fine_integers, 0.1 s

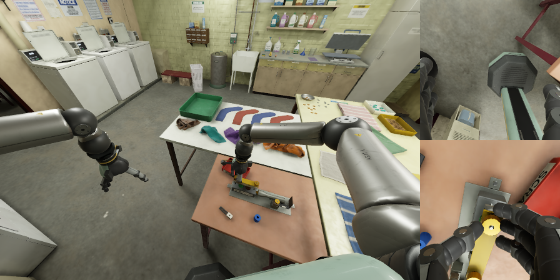R 532 -229 984, 0 0 -100, 99 -16 0, 18, tips 0 -17 144, 23 13 144, 0 19 146, -23 13 144. L 498 284 1132, 0 0 -100, 0 -100 0, 126, tips 0 76 145, 23 -74 147, 0 -74 147, -23 -74 147. Base. Camera 137 -13 1662, 72 -12 -69, -16 -99 0
53187,-22850,98446,-23913,-20297,4,1788,0,-1677,14363,2303,1280,14425,0,1882,14645,-2303,1280,14425,49810,28436,113172,31411,4,-25,12610,0,7574,14486,2303,-7408,14653,0,-7408,14653,-2303,-7408,14653,0,0,0

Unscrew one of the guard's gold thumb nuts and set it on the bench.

53341,-22919,98489,-20824,-23493,-13,288,0,-217,13785,2303,883,14367,0,764,14244,-2303,884,14367,49842,28420,113157,31399,4,-37,12610,0,7576,14485,2303,-7410,14652,0,-7410,14652,-2303,-7410,14652,2,6,6
